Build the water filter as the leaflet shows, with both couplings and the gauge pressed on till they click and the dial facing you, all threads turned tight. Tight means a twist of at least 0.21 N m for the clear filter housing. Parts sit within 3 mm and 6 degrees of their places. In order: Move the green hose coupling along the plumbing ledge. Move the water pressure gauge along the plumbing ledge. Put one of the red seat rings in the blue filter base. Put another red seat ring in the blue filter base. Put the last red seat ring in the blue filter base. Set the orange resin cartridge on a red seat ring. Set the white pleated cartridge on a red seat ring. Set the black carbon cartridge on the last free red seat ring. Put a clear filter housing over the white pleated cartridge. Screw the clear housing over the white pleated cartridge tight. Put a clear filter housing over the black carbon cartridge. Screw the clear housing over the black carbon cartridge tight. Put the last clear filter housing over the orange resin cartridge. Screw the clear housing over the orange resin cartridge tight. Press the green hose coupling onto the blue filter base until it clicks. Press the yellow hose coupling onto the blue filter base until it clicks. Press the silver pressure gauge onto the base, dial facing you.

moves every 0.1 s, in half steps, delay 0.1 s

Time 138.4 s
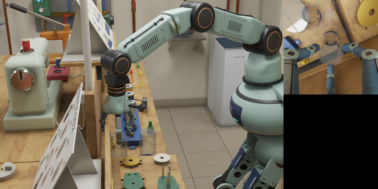C522 R478664564500600500418500443055t500465647i531518647m469518647e544577614

Rt500515494i481489492m520488491
Rt500520493i476487490m525485489
Rm524486490
Rm523486490
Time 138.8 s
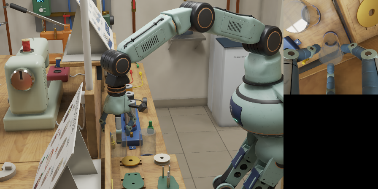C522 R478665564500600500418500443052t500466646i529516646m471517646e544577614

Rt500518494
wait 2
R500480500
R499458503500502500500
R501438509499510503500
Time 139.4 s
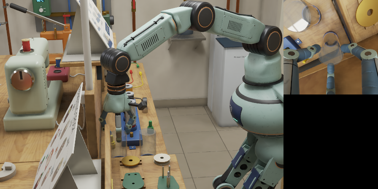C522 R478659565500600500417500444052t500466646i529516646m471517646e545575615

R503428519498520501500
R506422539500528500500
R507424555500532500500
R511426566498536501500
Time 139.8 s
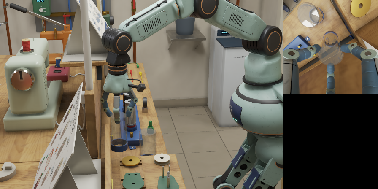C522 R479642574499600499407498463052t500466646i529516646m471517646e549562621

R515434569498538501500
R519442571498536501500
R521448574500536500500
R523452578500538500500
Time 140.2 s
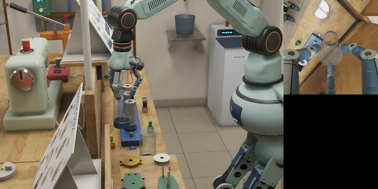C522 R483630590497600498401497490052t500466646i529516646m471517646e556547632

R526458583500536500500
R528464589498534501500
R528472593498532501500m522485490
R522486598500522500500
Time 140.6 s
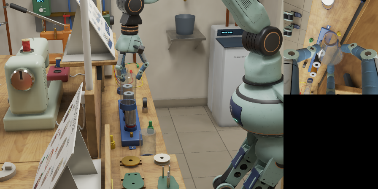C522 R489623609495600497401496515052t500466646i529516646m470517646e566535643

R510502593502510499500
R495512574502504499500
R487516551
R488512526
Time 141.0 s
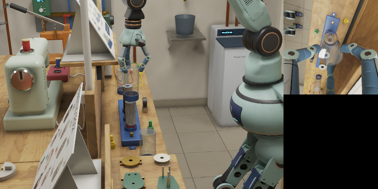C522 R488626623496600498402496518052t500466646i529516646m470517646e568532650

hold
hold
hold
R500508500
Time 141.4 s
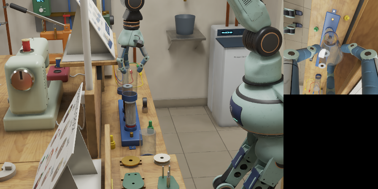C522 R488626624496600498402496518052t500466646i529517646m470517646e567533650

R500518500
R500528500
R500534500
R500544500
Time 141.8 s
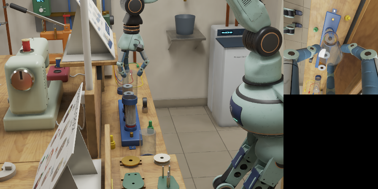C522 R488632624496600498402496518052t500466646i529517646m470517646e566534649

R500556500
R500562500
R500562500
R500554500499500498500
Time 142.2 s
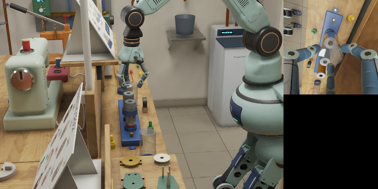C522 R487645624496600498402496518052t500466646i529517646m470517646e561538648

R498542501
R496532500500500496500
R494524499500500493500
R496514500
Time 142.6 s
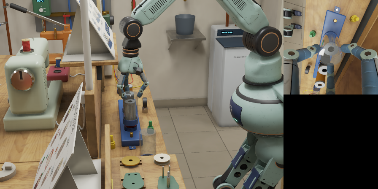C522 R487652624499600498402500518052t500466646i529517646m470517646e556542647

R498504501
hold
hold
hold
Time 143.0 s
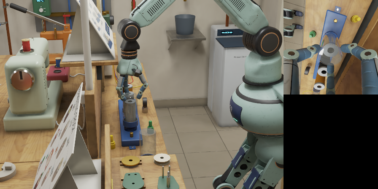C522 R487653624500600498402500518052t500466646i529517646m470517646e555542647

R499504498
R499506498
R500508500i478487491
R500508500
R500510500
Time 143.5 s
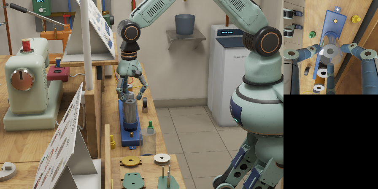C522 R487655624500600498402500518052t500466646i529516646m470517646e555543647

R500508500
hold
hold
R501504502499542498500
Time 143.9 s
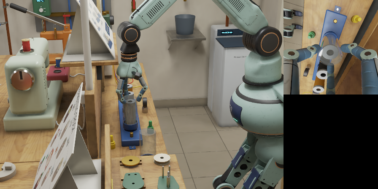C522 R486656624500600498402500518052t500466646i529516646m470517646e554543647

R501504502498582497500
R500502500498598497500
R500504500499600498500
R500504500499600498500
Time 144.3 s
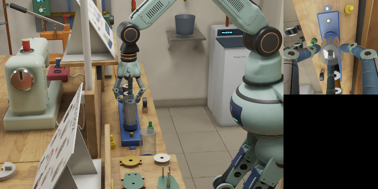C522 R486656624500600498434502575051t500466646i530516646m471517645e554544647

R502502499499602498500i477488490m521485491
R500504500498600497500
R500504500498592497500
R502502499499560498500
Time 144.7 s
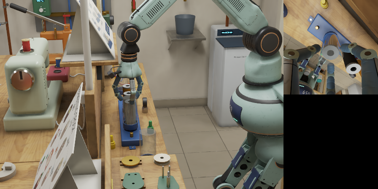C522 R486656624500600497501503600051t500466646i529516645m471517645e554544647

R502502499
R502502499500504500500
hold
hold
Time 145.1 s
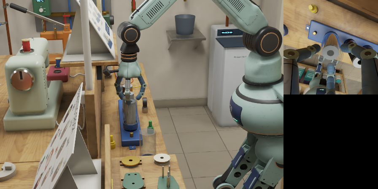C522 R486656624500600498511502599051t500466646i529516646m471517645e554543647

R500500500500500500500
hold
Rt500519493m521484491
hold
Rt500517495i481490493m518487493
Rt500507498i492496498m508494498
Rt500499500i501500500m500501500
Rt500497500i502501500m498501500
Rt500496500i504502500m496502500
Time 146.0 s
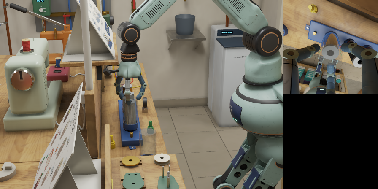C522 R486656624500600498511502599056t500464646i531517646m469517646e554543647

Rt500495500i505503500m495503500
Ri505504500
Ri503503500
Ri501502501m499501501
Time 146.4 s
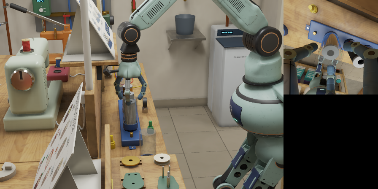C522 R486656624500600498511502599066t500459646i536520646m465520646e554543647

R500496500500486500500
R500492500498470501500
R500494500498442501500
R500498500501416502500
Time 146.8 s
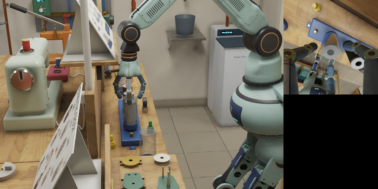C522 R486655624500600497479503598067t500459646i536521647m464520647e555543647

R500500500501402502500
R502500499501398502500
R500500500501398502500
R500500500501396502500
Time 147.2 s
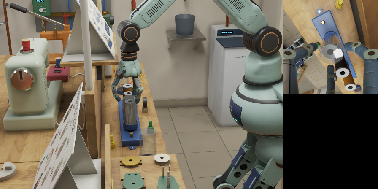C522 R487655624500600498423502564067t500459646i536521647m464521647e555543647

R500500500501396502500
R500500500501398502500
R499500498501400502500
R500500500501398502500
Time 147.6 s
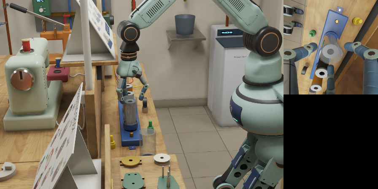C522 R486655624501600498400500493067t500459646i536521647m464521647e554543647

R500500500499398503500
R500500500499398503500
R500500500501398502500
R500500500502398503500
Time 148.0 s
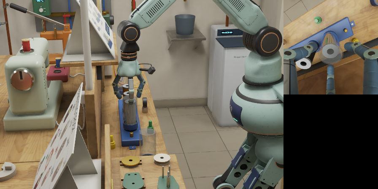C522 R486655624500600498441499419067t500459646i536521647m464521647e555543647

R500500500502398503500
R500500500501398502500
R500500500501398502500
R500500500501398502500
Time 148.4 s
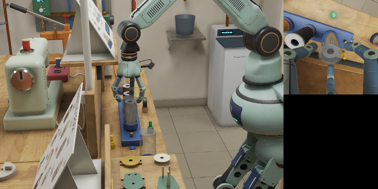C522 R486655624500600498514498401067t500459646i536521647m464521647e555543647

R500500500501398502500
R500500500501398502500
R500500500502400503500
R500500500502398503500
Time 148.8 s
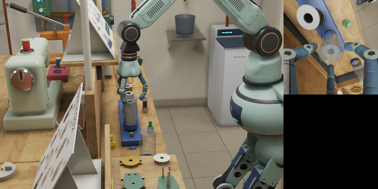C522 R486655624499600498572499431067t500459646i536521647m464521647e555543647

R500500500501398502500
R500500500501400502500
R500504500499420503500
R500510500500446500500
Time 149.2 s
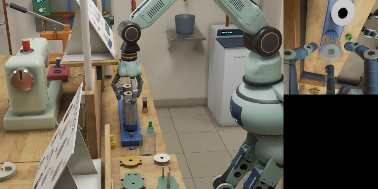C522 R486655624499600498600501498067t500459646i536521647m464521647e555543647

R501510502500472500500
R500504500500490500500
hold
Rt500503501i497498500m503498500
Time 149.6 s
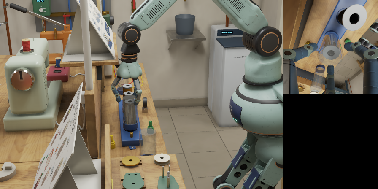C522 R487656624500600498600501507067t500459646i536521647m464520647e554543647

Rt500506501i495497500m504498500
Rt500507499i491495498m509495498
Rt500506500i495497500m505497500
Rt500501500i499499500m504498500
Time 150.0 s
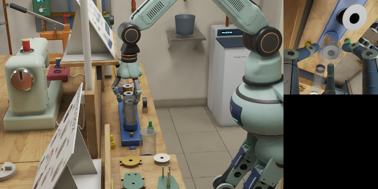C522 R486656624500600498600501507055t500464647i531518646m470518647e554544647

Rt500507498i492495498m508496498
Rt500515495i482490493m517490493
Rt500522492i474485489m525486489
R500500500500504500500m524486490
R500500500500538500500t500520493i476486490m523486490
R500500500499580498500
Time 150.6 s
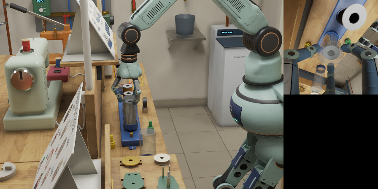C522 R486656624499600498599500486052t500466646i530517646m471517646e554544647

R500500500499602498500
R500500500499606498500
R500500500499608498500
R500500500499610498500
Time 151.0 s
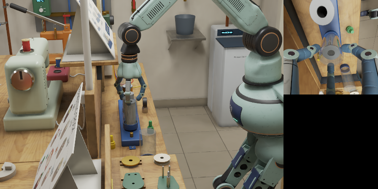C522 R486656624499600498567499426052t500466646i530517646m471517646e554544646

R500500500498608497500
R500500500498610497500
R500500500498608497500
R500500500499606498500
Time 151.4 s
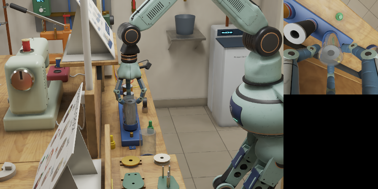C522 R486657624500600499482499402052t500466646i530517646m471517646e554544646

R500500500499608498500
R500500500498608497500
R500500500496608498500
R500500500497608499500
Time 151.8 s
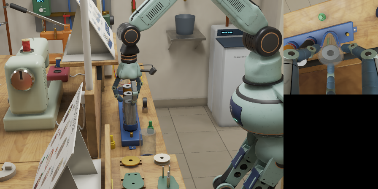C522 R486657624500600499416499445052t500466646i530517646m471517646e554544646

R500500500499608498500
R500500500498610497500
R500500500496608498500
R500500500497608499500
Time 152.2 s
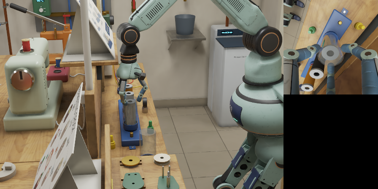C522 R486657624501600498403501523052t500466646i530517646m471517646e553544646

R500500500497608499500
R500500500497610499500
R500500500499608498500
R500500500498610497500
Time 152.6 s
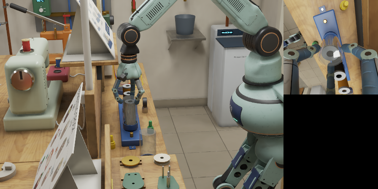C522 R486657624500600498442502581052t500466646i530517646m471517646e554544646

R500500500497610499500
R500500500497606499500
R500500500497572499500
R500498500500528500500
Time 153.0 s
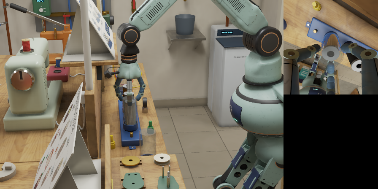C522 R486657624500600497511503599052t500466646i530517646m471517646e554544647

hold
hold
R500500500498500501500
hold
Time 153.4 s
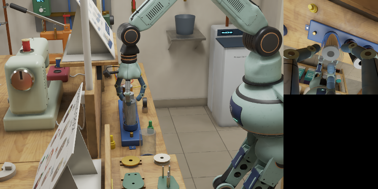C522 R486657624500600498511502599052t500466646i530517646m471517646e554544647

Rt500512496i485491494m514491495
Rt500502500i497498500m503498500
Rt500498500i501501500m499501500
Rt500496500i503502500m497502500
R500500500t500495500i505503500m495503500
Rt500495500i505503500m495503500
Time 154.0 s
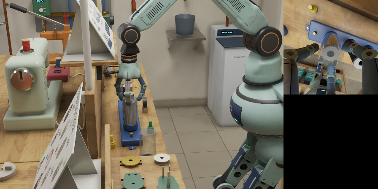C522 R486657624500600497511503599062t500460646i534519647m467519646e554544647

Rt500497500i503502500
hold
R500498500500494500500
R500492500500480500500
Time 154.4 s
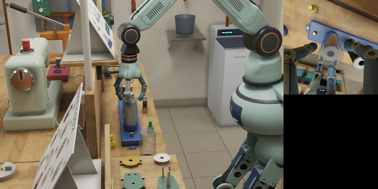C522 R486657624500600497509503600067t500458646i536521647m464521646e554544647

R500490500500458500500
R500494500501428502500m500500501
R500498500501406502500
R500500500499398503500
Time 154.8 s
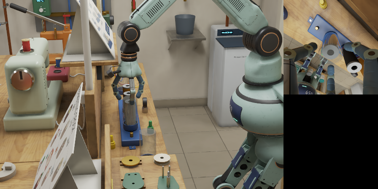C522 R486655624500600497462502592067t500458646i536521647m464521647e554543647

R500500500499398503500
R500500500501400502500
R500500500501398502500
R500500500500398500500
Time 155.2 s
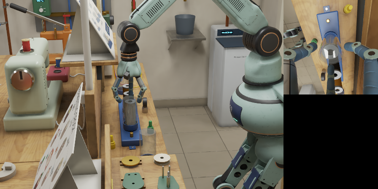C522 R486655624501600497405502531067t500458646i536521647m464521647e554543647

R500500500501398502500
R500502500501398502500
R500500500501398502500
R500500500501398502500
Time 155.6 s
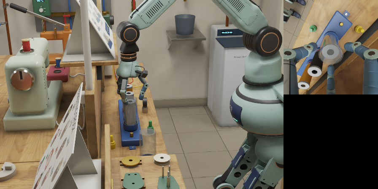C522 R486655624501600498406500465067t500458646i536521647m464521647e554544647

R500500500499396503500
R500500500501398502500
R500500500501398502500
R500500500501398502500
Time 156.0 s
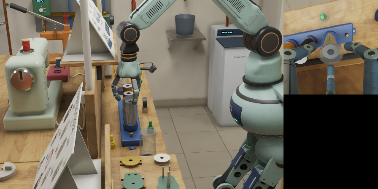C522 R486655624501600499458499409067t500458646i536521647m464521647e554544646

R500500500501398502500
R500500500501398502500
R500500500501400502500
R500500500501398502500
